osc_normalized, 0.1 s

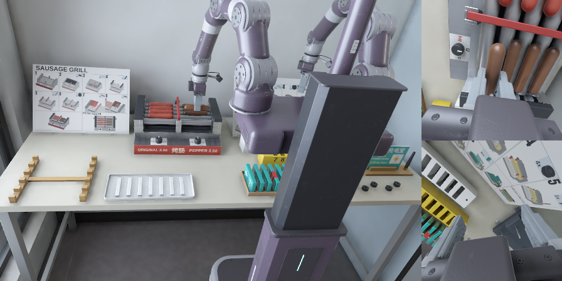R 494 -186 1101, 1 0 -100, 87 -50 1, 94. L 435 309 1003, 0 0 -100, 100 1 0, 21. Base. Camera -786 457 1610, 83 -16 -53, -12 -99 10

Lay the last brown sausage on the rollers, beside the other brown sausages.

[0.000, 0.000, 0.000, 0.000, 0.000, 0.000, -1.00, 0.002, 0.005, -0.046, -0.001, 0.003, -0.008, 0.62, 0.000, 0.000, 0.000]
